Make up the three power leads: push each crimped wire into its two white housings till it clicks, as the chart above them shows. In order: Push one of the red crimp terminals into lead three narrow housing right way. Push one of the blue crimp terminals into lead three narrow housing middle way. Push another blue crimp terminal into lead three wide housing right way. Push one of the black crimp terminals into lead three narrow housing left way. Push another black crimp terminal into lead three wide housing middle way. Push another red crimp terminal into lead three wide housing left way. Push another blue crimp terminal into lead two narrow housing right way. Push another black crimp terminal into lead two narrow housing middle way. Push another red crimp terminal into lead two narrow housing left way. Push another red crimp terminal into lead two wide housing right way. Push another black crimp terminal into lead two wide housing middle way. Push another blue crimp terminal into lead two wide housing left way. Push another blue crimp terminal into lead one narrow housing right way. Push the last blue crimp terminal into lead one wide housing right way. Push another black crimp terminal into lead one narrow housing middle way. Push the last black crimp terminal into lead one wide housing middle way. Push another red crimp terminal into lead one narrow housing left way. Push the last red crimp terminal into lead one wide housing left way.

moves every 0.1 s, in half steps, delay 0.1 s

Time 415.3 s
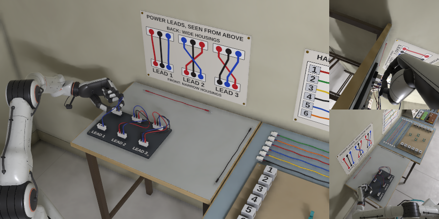C541 R436804609569530434571495571000t522557655i527575658m509564589r486561579l469559572e369726540

R498512492
R498514492
R499514495t506522486
R500514496
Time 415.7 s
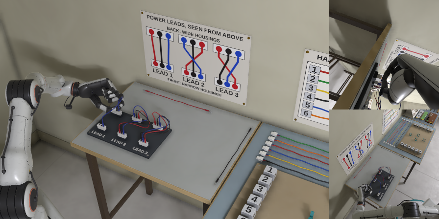C541 R436804609569530434571494571000t522557655i526575658m509564589r486561579l469559572e369726540

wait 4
R499508495
hold
R499510495
hold
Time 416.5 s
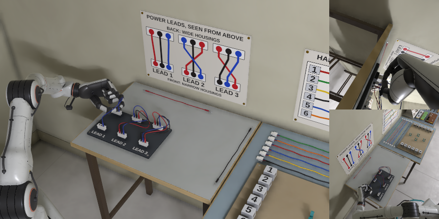C541 R436805609569529434571494571000t522557655i527575658m509564589r486561579l469559572e369726540

hold
R500512493
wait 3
R499510495t503512494i502488493
Rt501500500i500499500
R500508493t500499500i500501500
R501504494t501498500i500501500
R501502494t500497500i500502500
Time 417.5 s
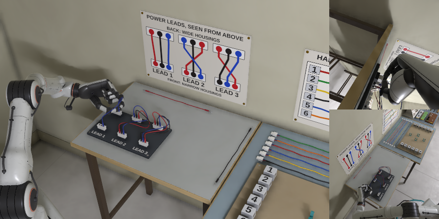C541 R435806609569530434571495571000t521557655i526576658m509564589r486561579l469559572e368727540

Rt500496500i500503500
R501500494t501492500i499510500m500499506r500498505l501498505
R502498497t502494500i499511499l500498504
R500496500t502496500i499510499m500499508r500497510l501497508
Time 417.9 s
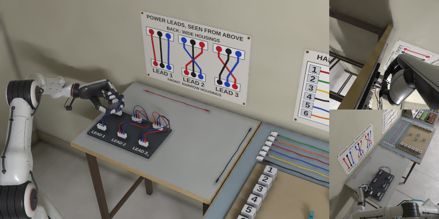C541 R435806609569529433571495570000t522551655i526580657m509563590r486560580l469559573e368726540

R495492504i500502500m500500509r500499506l501499504
R487480511t501500500i500498501m500500508r500500505
R484464516m500499506r500500503l501500502
R492442514504500500500i500498500m499500503r500500503
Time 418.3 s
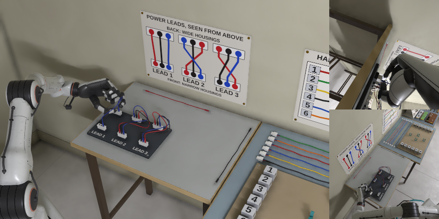C541 R434804610568529433571495570006t524547655i525588657m509562602r486558589l469556580e368727540

R505422508510504503500r500500503l500500502
R522402499520510505500m500500501r500499502l500500503
R537388489531516507500r500499502
R549382480542520511500m500500501
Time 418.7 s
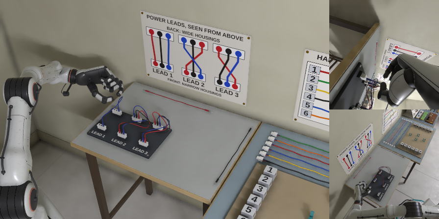C541 R435788613566536434573491567005t524548655i525586657m509562605r486558593l469556582e369720536

R559378475550524514500l501500501
R572388469555528514500
R584404464557528513500
R596428460557528513500
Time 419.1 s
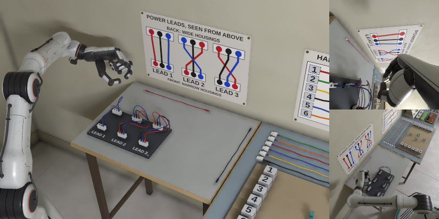C541 R447765608549565442585478547005t524548655i525586657m509562605r486557594l470556584e376707525

R603450457559528514500
R612472453559528514500
R613488451560528513500
R616496451560528513500
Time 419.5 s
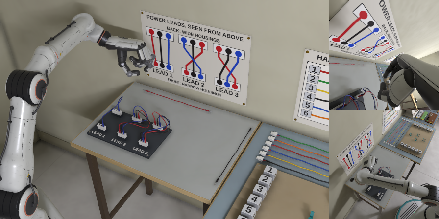C541 R469755601530590468595474516005t524548655i525586657m509562605r486557594l470556584e385699513

R617498449558528512500
R620500448557528511500
R621500449554526511500
R624502448548522510500
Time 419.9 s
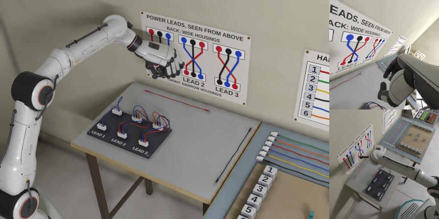C541 R494755592516599505598485485005t524548655i525586657m509562605r486557594l470556584e394695502

R621502449540518508500
R620502451528512503500
R623506450516508500500
R618522454
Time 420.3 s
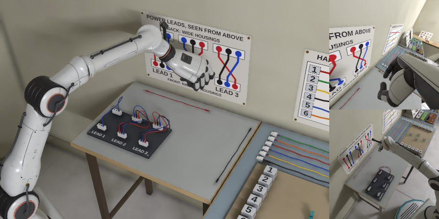C541 R521755583511594532595500469005t524548655i525586657m509562605r486557594l470556584e405698498

R615540457
R603564461
R589584465
R573604471
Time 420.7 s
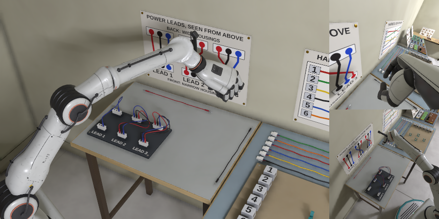C541 R546763574511593534595501467005t524548655i525586657m509562605r486557594l470556584e421709499

R561612476
R551610481
R543598483
R534584486
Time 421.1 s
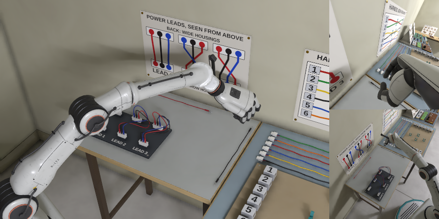C541 R560785569511593535594501467005t524548655i525586657m509562605r486557594l470556584e431720500

R525562489
R513538494
R503516499501500498500
hold
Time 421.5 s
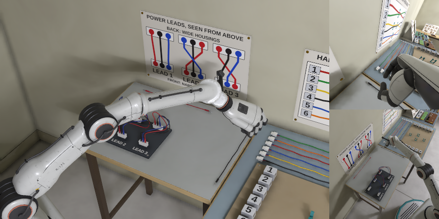C541 R567799566511593535594501467005t524548655i525586657m509562605r486557594l470556584e436727501

hold
hold
hold
hold
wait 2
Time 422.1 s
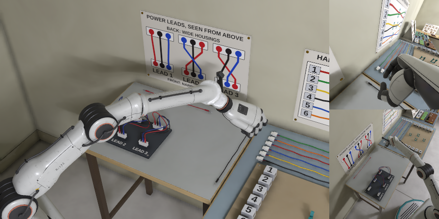C541 R567799567512593535594500467005t524548655i525586657m509562605r486557594l470556584e436727501

R497498501
hold
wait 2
R507522523
R516546547503500499500
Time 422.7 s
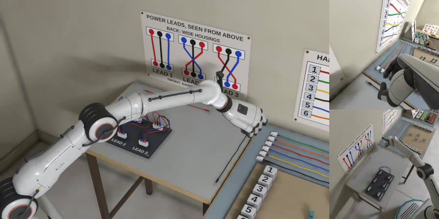C541 R566799567512593535594500467005t524548655i525586657m509562605r486557594l470556584e436727501

R517564554
R515560544502500497500
R508550526
R504538509
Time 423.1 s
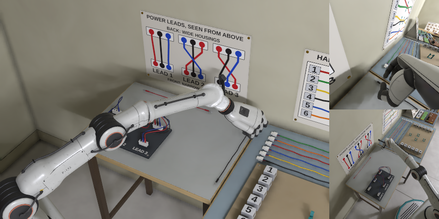C541 R570812577512593536595500467005t524548655i525586657m509562605r486557594l470556584e441744507

R500522500
R498512499
R498502499
R498502499
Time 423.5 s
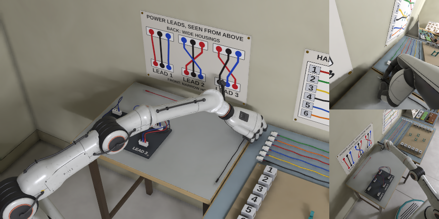C541 R571818579513592536595500467004t524548655i525586657m509562605r486557594l470556584e441748508

hold
Ri500499499
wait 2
Rt500504500i500495500
hold
Rt500504500i500495500
Rt500503500i501495500
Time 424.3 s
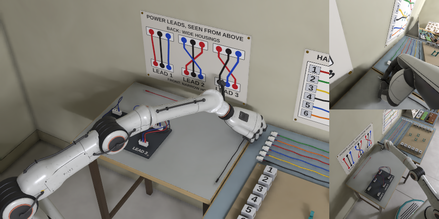C541 R571818579513592536595500467000t525551654i525583657m509562605r486557594l470556584e441748508

Ri501495500
Rt500503500i501495500
Rt499503500i500495500
Rt499504500
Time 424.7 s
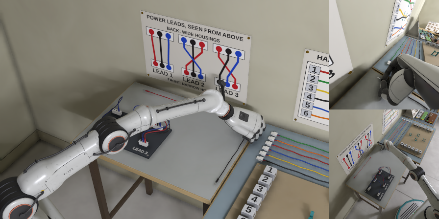C541 R571818579513592536595500467000t525554654i527577657m509562605r486557594l470556584e441748508

Rt500499500i500499500
R499502497t500502499i500497498m500500499r500500499l500500499
Rt501505497i501494496m500500496r500500496l500500496
Rt501507496i502493495m500500495l501500496
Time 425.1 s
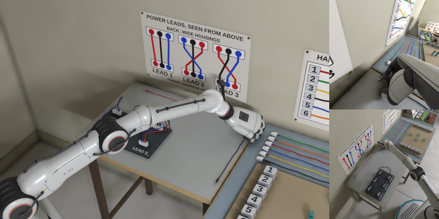C541 R571818579513592536595500467000t525554654i526575657m509562605r486557594l470556584e442748508

Rm500500495r500500496l501501496
Rt500508497i501493497m500500495r500500496l501501496
Rm500500496r500500496
Rm500500496r500501496l500501497
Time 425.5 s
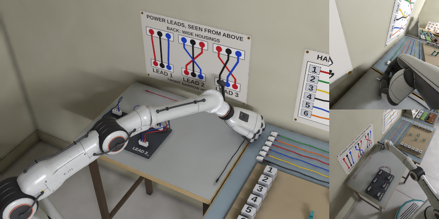C541 R571818579513592536594500467000t525555654i527575656m509562599r486557588l470557579e442748508

Rt501508496m500500496r500501496l500501497
R498490499t501509496i501492496m500500496r500501496l500501497
R497474498501500498500t501509495m500500496r500501496l500501497
R492454502504498498500t501508496i501493496m500501496
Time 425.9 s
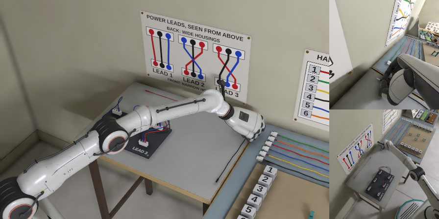C541 R571818579513592536594500467000t525555655i527574657m509562593r486558583l470558575e442748508

R481438508t501505497i501496498r499502498l500501498
R470428515505494503500i501497498m500502498r499502498
R457418525509488505500
R444408532514482508500t501506497i501496498r500502499
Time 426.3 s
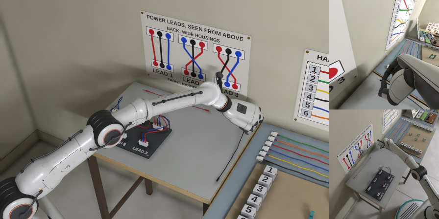C541 R567806581512591539595500469000t525555655i527574657m509563589r486560580l469559572e438738507

R430402540519476511500t501507496i501495497
R420398543524472514500t501508496i501494497
R416392547531466514500i501493496
R414388551535462512500t501510495i501492496
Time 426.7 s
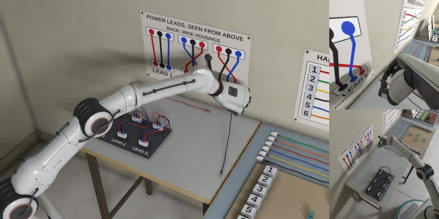C541 R552785590499585552598510486000t525555654i527575656m509564589r486561579l469559572e431722502

R415390549537462508500
R412392550539464505500
R408388552544466501500
R403382556544468496500
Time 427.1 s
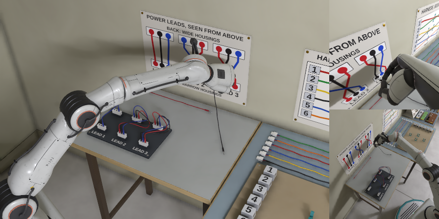C541 R532761603479569569598514516000t525555654i527575657m509564589r486561579l469559572e424710496

R401386560541472494500
R393396566536474494500
R381422574524476496500
R370452581510476499500
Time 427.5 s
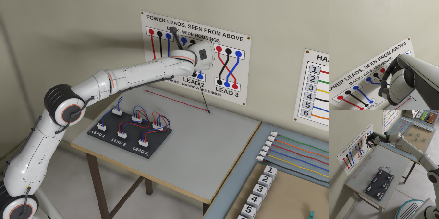C541 R509736617466549580592502538000t525555654i527575657m509564589r486561579l469559572e415702494

R359482591503476502500t501508496i501494497
R361512585500476504500
R358538569495476509500i501493496
R366558541492478509500t502510495i502492496
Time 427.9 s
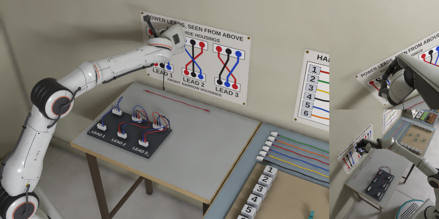C541 R479731635452546575584500554000t524555655i527575657m509564589r486561579l469559572e407699498

R387582491486480503500
R411600442481478493500
R431606410479468476500
R446598407475460464500
